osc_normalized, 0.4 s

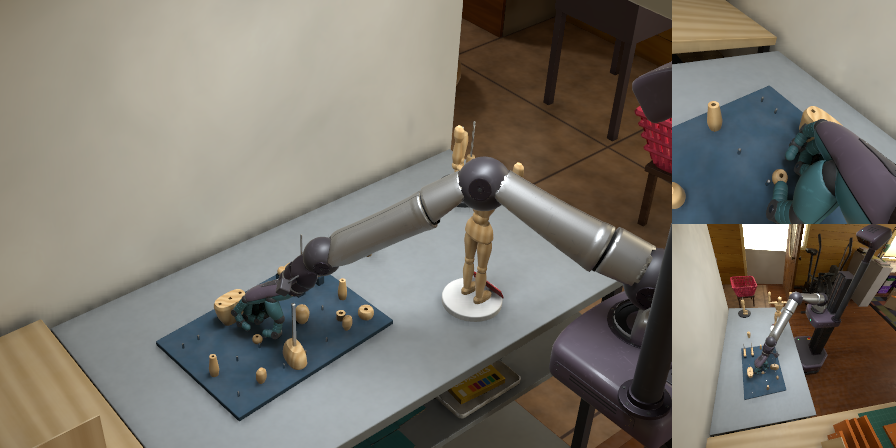R 623 493 32, -13 27 -95, 90 44 0, 16, tips 17 26 106, 17 69 107, 6 44 75, -10 40 66, -21 39 60. Base. Camera -703 1328 1517, 62 -49 -61, -62 -79 0

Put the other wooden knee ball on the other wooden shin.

[-0.003, -0.005, -0.114, -0.002, 0.001, 0.015, 0.67, 0.000, 0.000, 0.000, 0.000, 0.000, 0.000, 0.000, 0.000, 0.000, 0.000, 0.000, 0.000, 0.000, 0.000, 0.000, 0.000, 0.000, 0.000]
